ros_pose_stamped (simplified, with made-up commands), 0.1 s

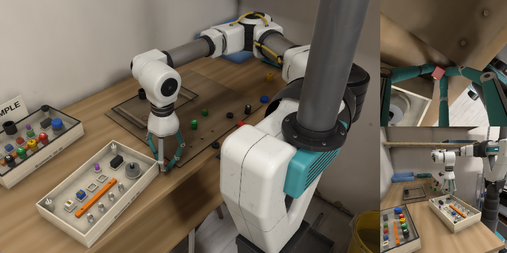R 382 -46 14, 0 0 -100, -99 -11 0, 12, tips 0 -24 200, 6 4 200, -6 4 200. Base. Camera -127 376 711, 54 -55 -64, -71 -70 0
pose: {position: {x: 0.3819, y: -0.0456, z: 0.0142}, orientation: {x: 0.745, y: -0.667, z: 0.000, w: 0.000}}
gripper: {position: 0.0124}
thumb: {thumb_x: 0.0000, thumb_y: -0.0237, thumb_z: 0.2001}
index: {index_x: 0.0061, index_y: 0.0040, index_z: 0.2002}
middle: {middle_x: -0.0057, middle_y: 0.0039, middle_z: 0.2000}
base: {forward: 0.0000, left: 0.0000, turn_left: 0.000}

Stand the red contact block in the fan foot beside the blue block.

pose: {position: {x: 0.3822, y: -0.0459, z: 0.0262}, orientation: {x: 0.745, y: -0.667, z: 0.000, w: 0.000}}
gripper: {position: 0.0000}
thumb: {thumb_x: 0.0000, thumb_y: -0.0189, thumb_z: 0.1990}
index: {index_x: 0.0041, index_y: 0.0001, index_z: 0.1991}
middle: {middle_x: -0.0056, middle_y: 0.0010, middle_z: 0.1992}
base: {forward: -0.0001, left: 0.0001, turn_left: 0.000}
